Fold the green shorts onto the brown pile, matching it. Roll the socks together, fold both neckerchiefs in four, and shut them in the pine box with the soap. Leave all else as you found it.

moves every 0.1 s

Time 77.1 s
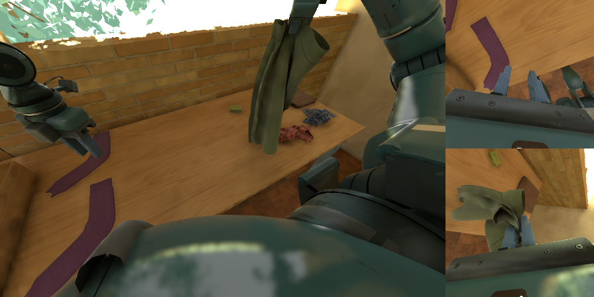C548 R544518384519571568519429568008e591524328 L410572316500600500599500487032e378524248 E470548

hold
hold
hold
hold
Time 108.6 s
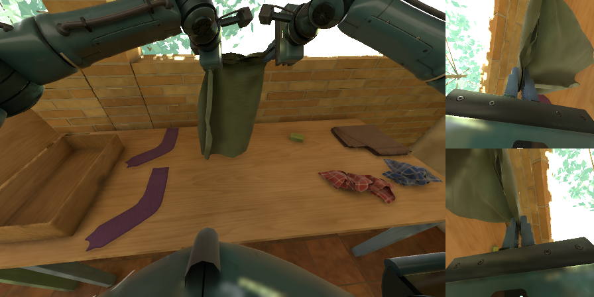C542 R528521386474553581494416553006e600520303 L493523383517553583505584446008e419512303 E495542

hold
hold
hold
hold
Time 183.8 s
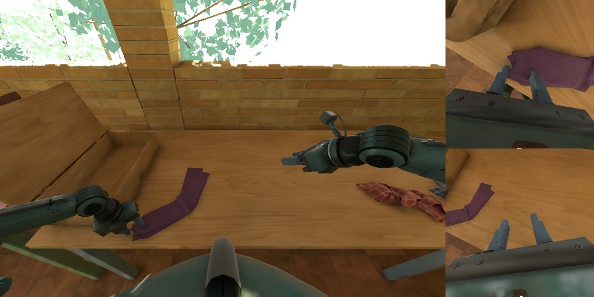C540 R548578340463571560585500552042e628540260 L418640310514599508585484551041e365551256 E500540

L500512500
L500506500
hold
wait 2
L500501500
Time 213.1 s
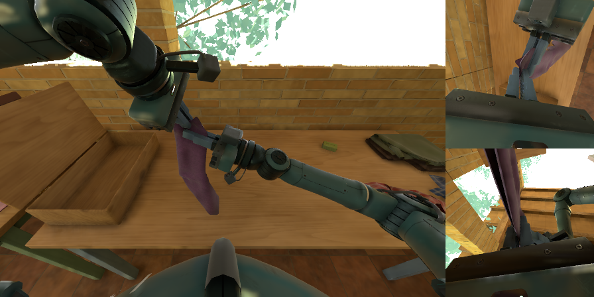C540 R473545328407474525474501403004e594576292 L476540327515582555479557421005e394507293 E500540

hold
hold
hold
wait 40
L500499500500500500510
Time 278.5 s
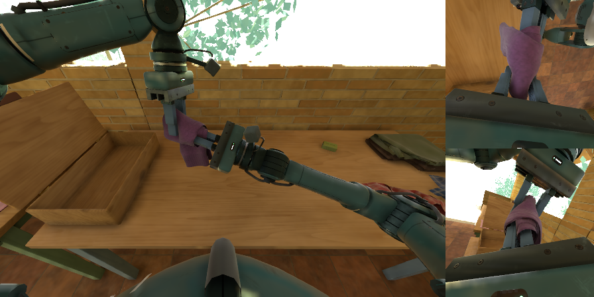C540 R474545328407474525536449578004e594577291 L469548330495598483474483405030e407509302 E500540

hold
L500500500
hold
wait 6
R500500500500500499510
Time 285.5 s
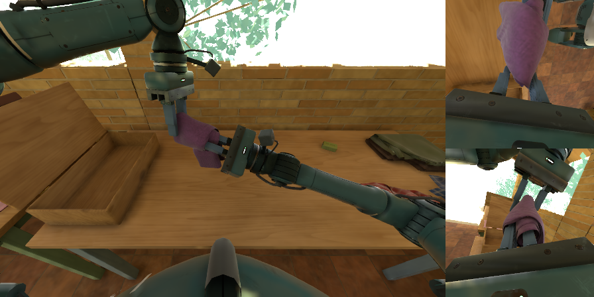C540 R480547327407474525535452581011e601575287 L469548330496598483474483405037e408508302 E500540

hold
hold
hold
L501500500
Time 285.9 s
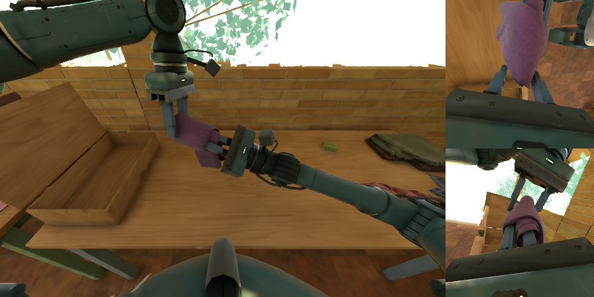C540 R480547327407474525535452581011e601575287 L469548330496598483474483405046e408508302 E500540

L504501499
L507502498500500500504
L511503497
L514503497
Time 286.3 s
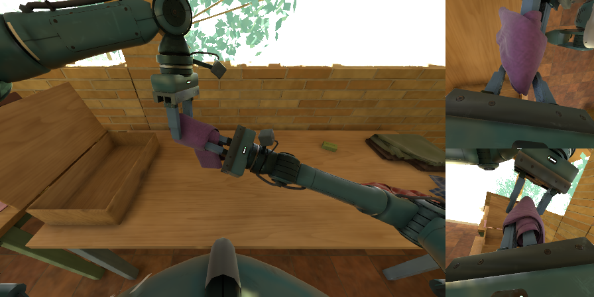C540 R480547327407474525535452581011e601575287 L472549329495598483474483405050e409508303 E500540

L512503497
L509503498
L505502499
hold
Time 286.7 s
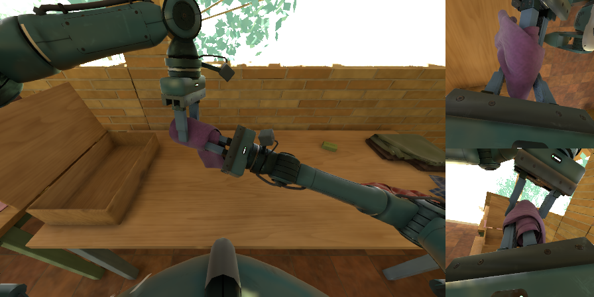C540 R480547327407474525535452581011e601575287 L476550328495598483474483405050e412508304 E500540

hold
hold
hold
hold
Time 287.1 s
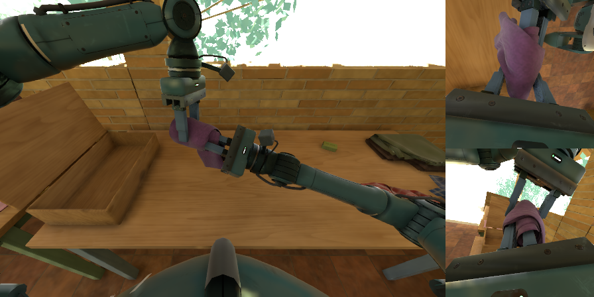C540 R480547327407474525535452581011e601575287 L476550328496598483474483405050e412508304 E500540

hold
hold
hold
hold
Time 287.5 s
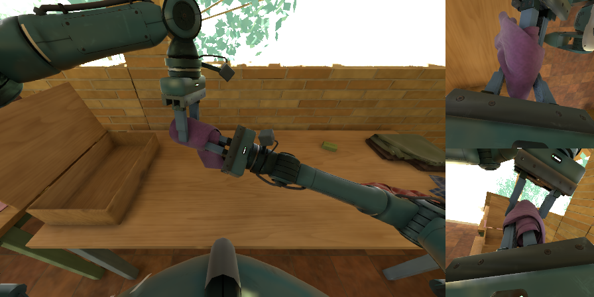C540 R480547327407474525535452581011e601575287 L476550328496598483474483405050e412508304 E500540

hold
hold
hold
hold
R500500500500500500503 L500500500500500500512
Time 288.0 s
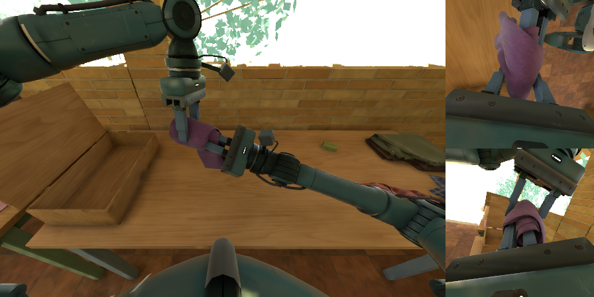C540 R480547327407474525535452581011e601575287 L476550328496598483474483405050e412508304 E500540

R500500500500500500497 L500501501500500500524
R500500500500500500497
R500500500500500500497 L500501501500500500526
hold
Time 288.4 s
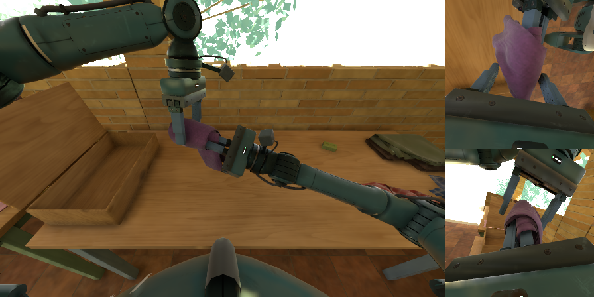C540 R480547327407474525535452581005e601575287 L476550329496598483474483405081e412508304 E500540

R500500500500500500503 L500501501
hold
hold
hold
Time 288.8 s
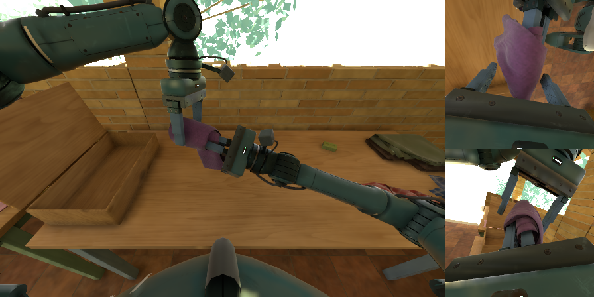C540 R480547327407474525535452581007e601575287 L476550329496598483474483405085e412508304 E500540

hold
hold
hold
hold
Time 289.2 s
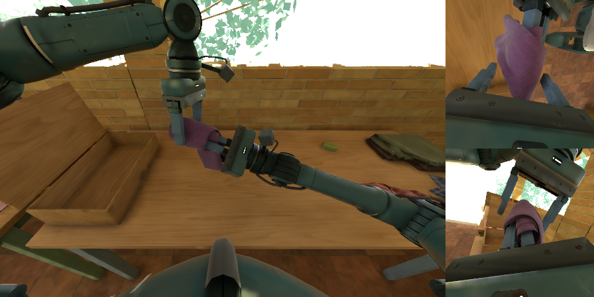C540 R480547327407474525535452581007e601575287 L476550329496598483474483405085e412508304 E500540

hold
hold
hold
hold
hold
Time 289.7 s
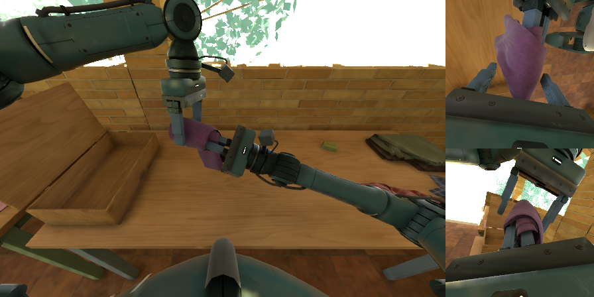C540 R480547327407474525535452581007e601575287 L476550329496598483474483405085e412508304 E500540

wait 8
L501500500500500500488
L501500499500500500475
hold
L500500498
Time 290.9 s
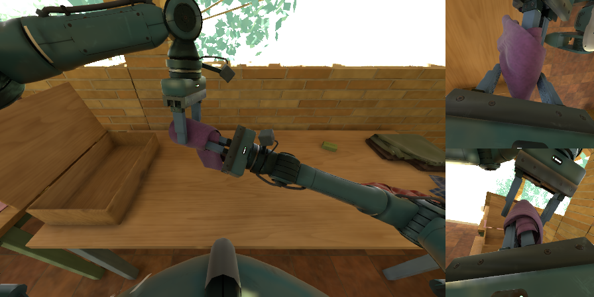C540 R480547327407474525535452581007e601575287 L476550329496598483474483405062e412508304 E500540

hold
hold
hold
L500500500500500500490
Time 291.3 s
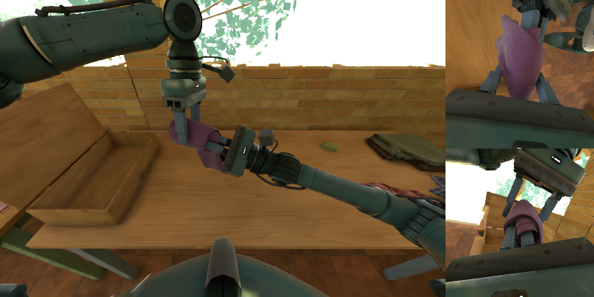C540 R480547327407474525535452581007e601575287 L476550328496598483474483405060e412508304 E500540

L500500500500500500490
L500500500500500500490
L500500500500500500490
L500500500500500500490
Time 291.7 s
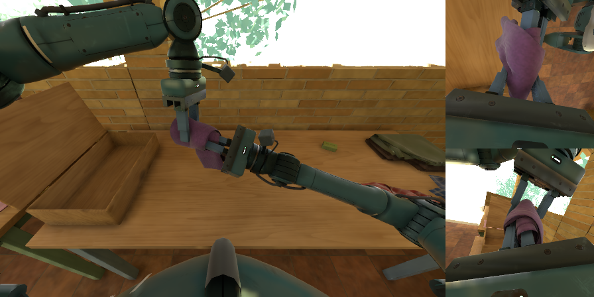C540 R480547327407474525535452581007e601575287 L476550328496598483474483405039e412508304 E500540

L500500500500500500490
L500500501500500500490
L500500501500500500490
L501500500500500500490
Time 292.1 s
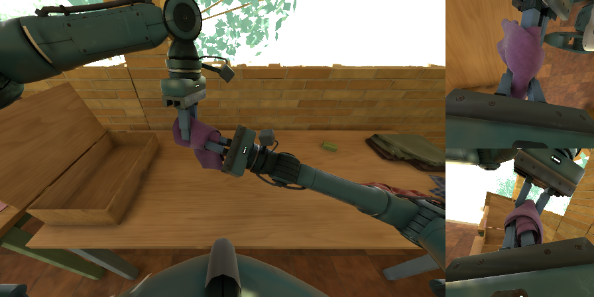C540 R480547327407474525535453581007e601575287 L476550329495598483474483405024e412508304 E500540

L501500500500500500490
L501500500500500500490
L501500499500500500490
L501500499500500500490
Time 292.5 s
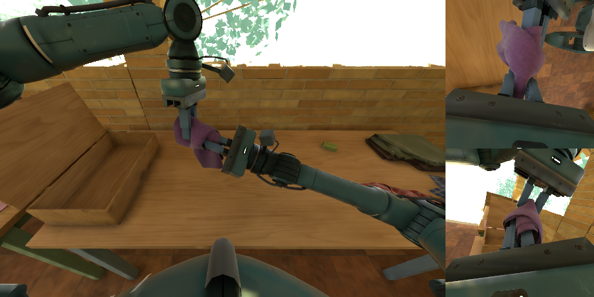C540 R480547327407474525535453581006e601575287 L476550329495599484475483405018e412508304 E500540

L501500499500500499491
L501500499500500499491
L501501499499500500491
hold
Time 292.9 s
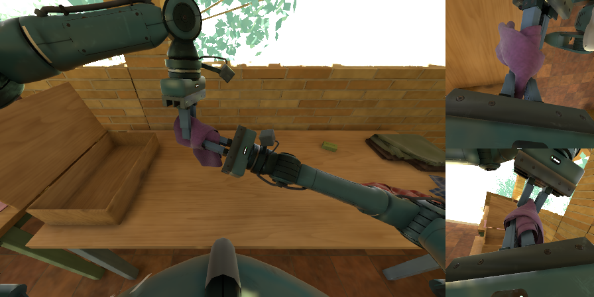C540 R480547327407474525535453581007e601575287 L476550329495598483475483405016e412508304 E500540

L502500500500500500492
L502500499500500499492
L501500499500500499492
hold
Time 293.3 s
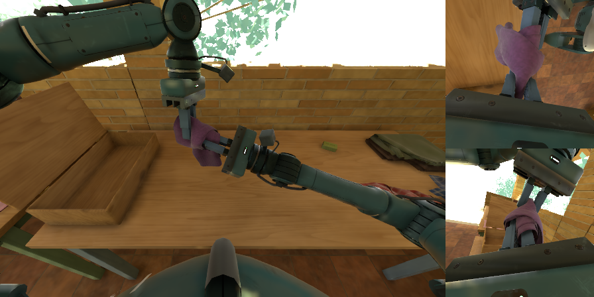C540 R480547327407474525535453581007e601575287 L475550329495599484475483405015e412508304 E500540

hold
hold
R499500500
R500500499
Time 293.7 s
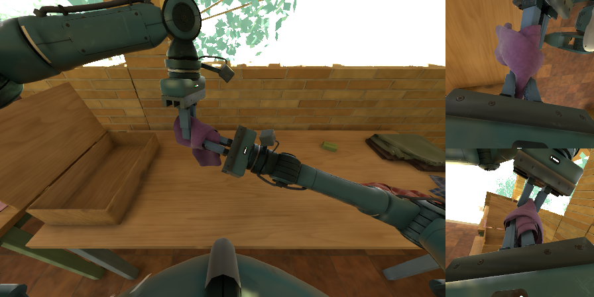C540 R480547327407474525535453581007e601575287 L475550329495599484475483405015e412508304 E500540

R502500499499499500500
R503501499
R504501498499500501500 L501500500
R504501498499500501500
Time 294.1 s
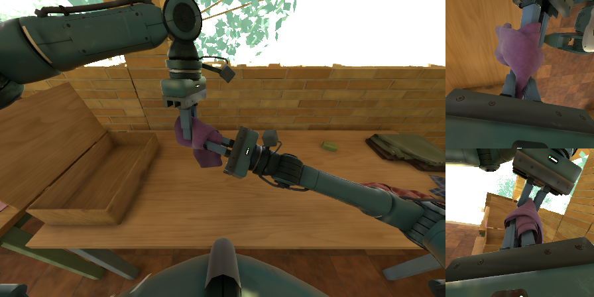C540 R482547326407474525535455582007e602574286 L476550328496599483475483405014e412508304 E500540

R504501499499499500500
R503501499499499500500
hold
hold
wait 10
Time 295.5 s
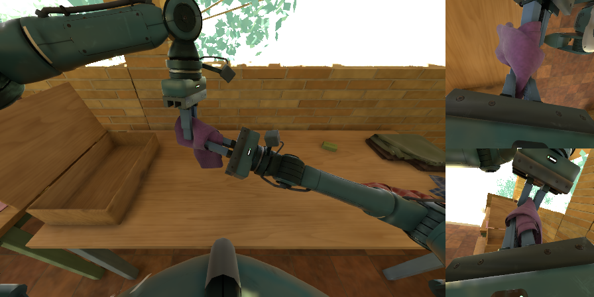C540 R482547326407474525534456583007e603574285 L476550328496599483475483405014e412509304 E500540

R501500500498500500500
R501500500495499501505
R502501500492498502500
R502501500489497503500
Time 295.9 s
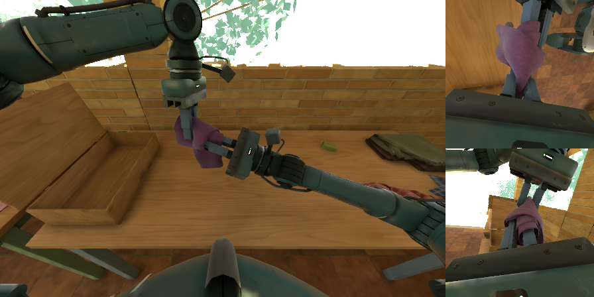C540 R483547326407474525533464587011e603574285 L476550328496599483475483405013e412509304 E500540

R502501500488497504497
R502501500488497503500
R502501500488497503500
R502500499488497503504
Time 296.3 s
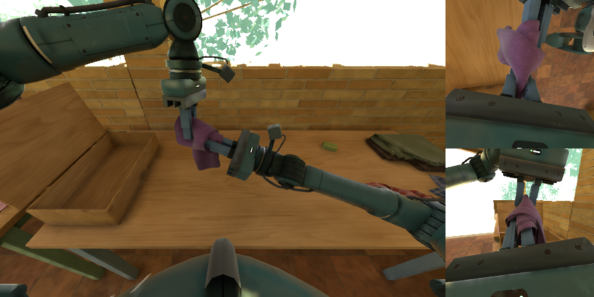C540 R483548326407474525530482594007e604573285 L476550328496599483475483405013e412509304 E500540

R503501499488497503500
R504501499488497503500
R506501498488497504500
R507502498489497503500
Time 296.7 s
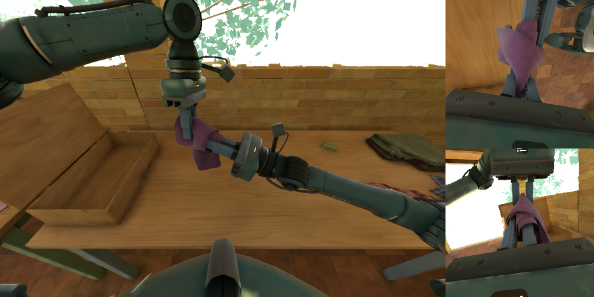C540 R485548325407474525526500597011e606572284 L476550328496599483475483405013e412508304 E500540

R506502498492497502500
R504501499495498502500
R502501500497499501500
hold
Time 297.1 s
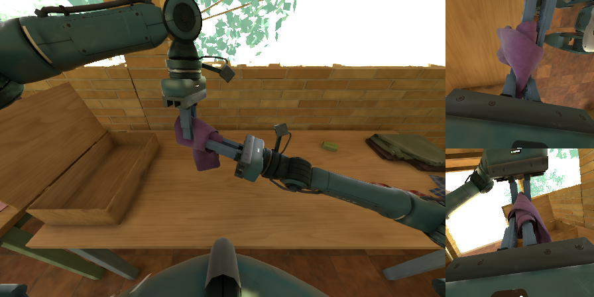C540 R487549325407474525523507597011e608570283 L476550328496599483475483405013e412508304 E500540

hold
hold
hold
hold
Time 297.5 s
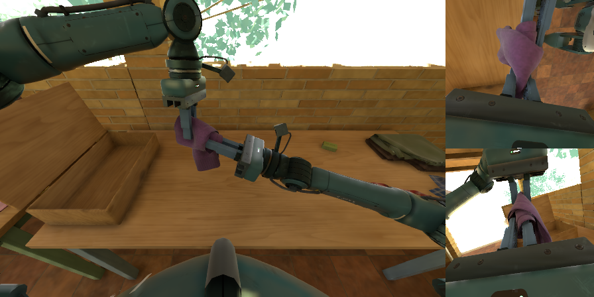C540 R487549325407474525523507597011e608569283 L476550328496599483475483405013e412508304 E500540

hold
hold
hold
R502500499499500500500
R505501497
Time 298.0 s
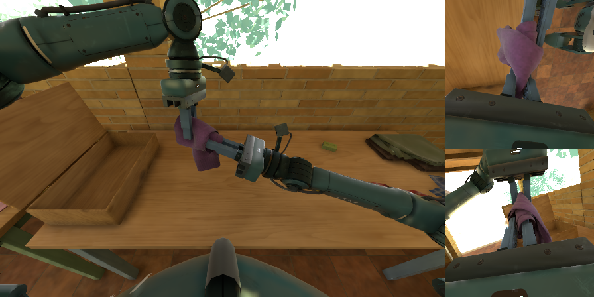C540 R488549325407474525523508597011e608569283 L476550328496599483475483405013e412508304 E500540

R508502496498500501500
R510502496497499501500
R511502497496499501500
R511503497497499501500
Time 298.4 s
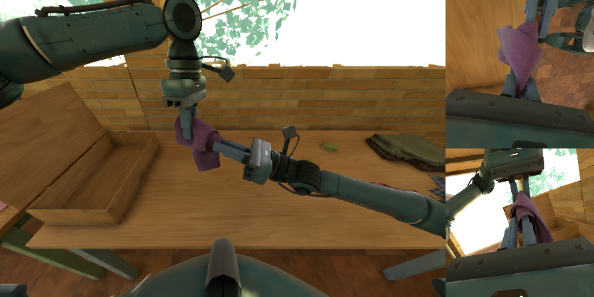C540 R492550323407474525522513597011e612567280 L476550328496599483475483405013e412508304 E500540

R511504498497499501500
R512503499496499501500
R511504500494498502500
R511505501492498502500
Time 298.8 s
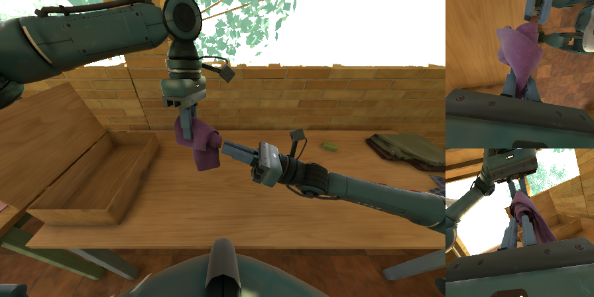C540 R497552323407474525520520596011e616563277 L476550328496599483475483405013e412508304 E500540

R511505502492498502500
R511505502492498502500
R508504502493498502500
R505503501496499502500
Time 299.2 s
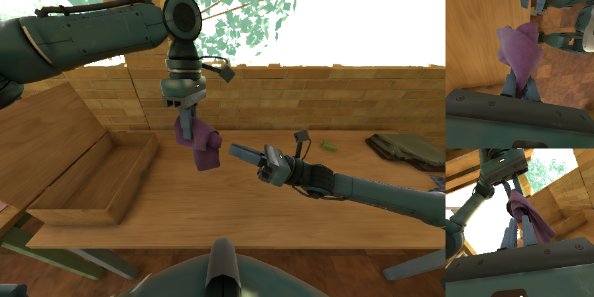C540 R501553324407474525516531594011e618559275 L476550328496599483475483405013e412508304 E500540

R502502500498500501500
R501501500499500500500
hold
hold
hold
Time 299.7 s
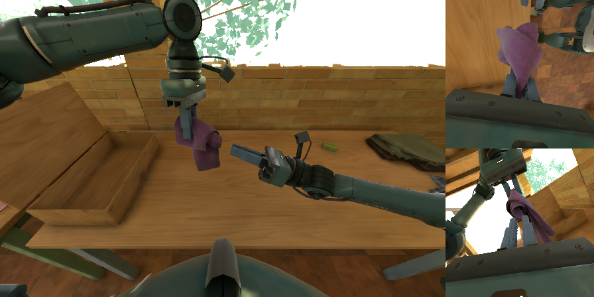C540 R501554324407474525516532593011e618559275 L476550328496599483475483405013e412508304 E500540

L494501502501500500500
L487503505504499499500e486499493
L478504508506498497500e476501489
L471504510508498496500e469504486
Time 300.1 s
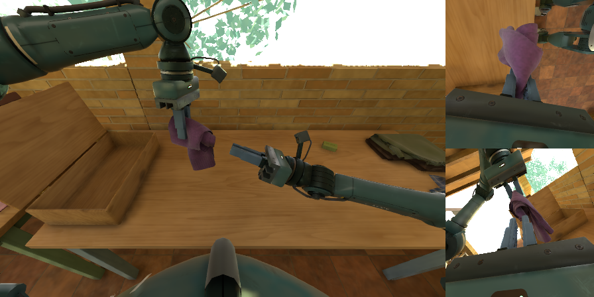C540 R501554324407474525516532593011e618559275 L471551330498599488476488404013e406508302 E500540

L464505513511498496500
L460507515512497496500
L458507516512496495500
L458507515512496495500
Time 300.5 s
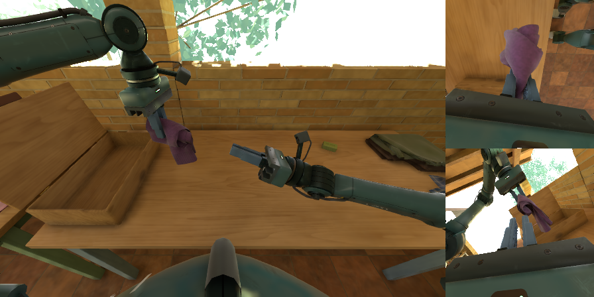C540 R501554324407474525516532593011e618559275 L454554336505600505480506402013e390514293 E500540

L458506515513497496500
L459506515513497496500e469514470
L458506515512497495500e472512468
L458506515512497495500
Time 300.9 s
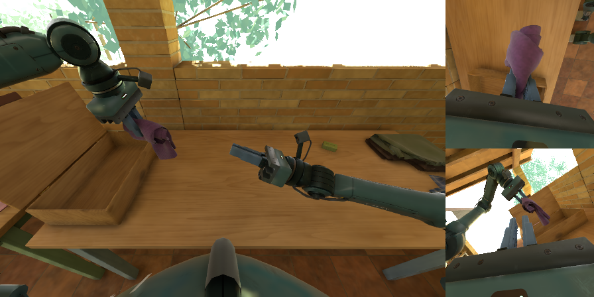C540 R501554324407474525516532593011e618559275 L436557343511597523486525404013e377520280 E500540

L458505516513496496500
L458506515513496496500
L458506515513496495500
L459505515512497495500
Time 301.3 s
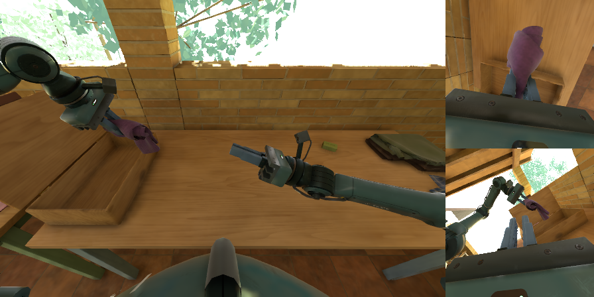C540 R501554324407474525516532593011e618559275 L418559349516590541493543410013e368527267 E500540

L462504513511497496500
L467504511510497497500
L475503509508498497500
L483502506506498498500
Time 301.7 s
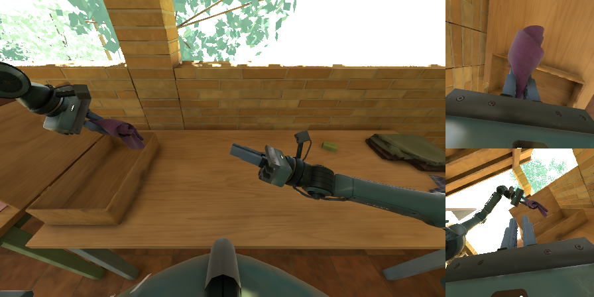C540 R501554324407474525516532593011e619559275 L404561354519582554499555417013e364532257 E500540

L492501503
L498500501
hold
hold
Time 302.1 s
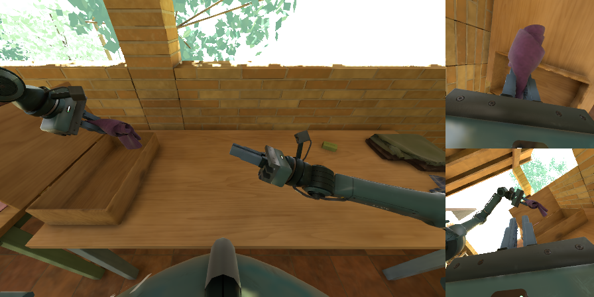C540 R501554324407474525516532593011e618559275 L402561355519581556500557418013e364533256 E500540

hold
R500499501499500501500
R500497501497499502500
R501495502495499503500
R501493502492499505500
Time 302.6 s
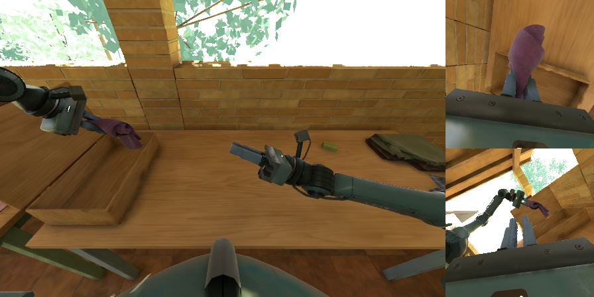C540 R501553324407473525514536592011e618559275 L402561355519581556500557418013e364533256 E500540

R501491503490498507500e499498503
R502490504488498508500e499497503
R503488506485497510500e500498502
R503486506483497511500e499499502
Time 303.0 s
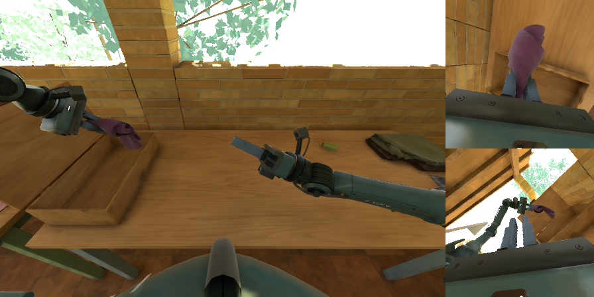C540 R502548326410467527506554584011e618559276 L402561355519581556500557418013e364533256 E500540

R504484508481496513500e498500503
R505483510479496515500e498499504
R506483512477496517500e498499504
R507483513475495518500e498499504
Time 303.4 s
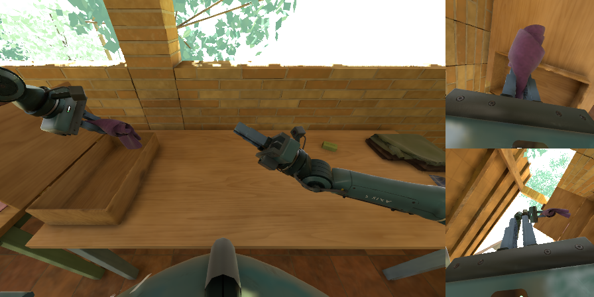C540 R504541330416457534487576563011e617558277 L402561355519581556500557418013e364533256 E500540

R509483515473494519500e497499504
R511483518472494521500e498498504
R512484520471494523500e497498505
R513487521470494524500e497498505
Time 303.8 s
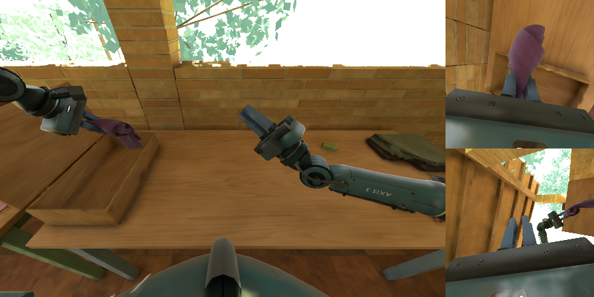C540 R508534338427450546456586525011e616557279 L402561355519581556500557418013e364533256 E500540

R514489523469494525500e497498505
R515492525469494527500e497499505
R516496526468494529500e496498506
R516500527467495530500e497497506
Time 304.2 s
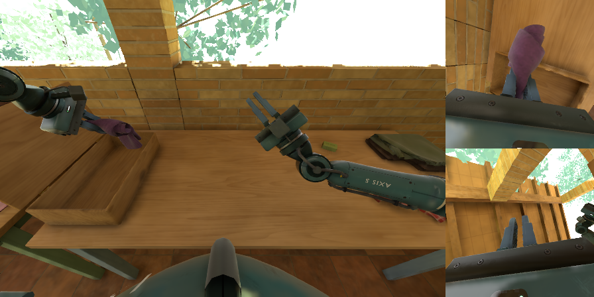C540 R515530348442449563425564482011e615556281 L402561355519581556500557418013e364533256 E500540

R516505527466495530500e496496506
R516509526466496531500e497497505
R516514525466498532500e496497506
R516518523467499532500e496495506
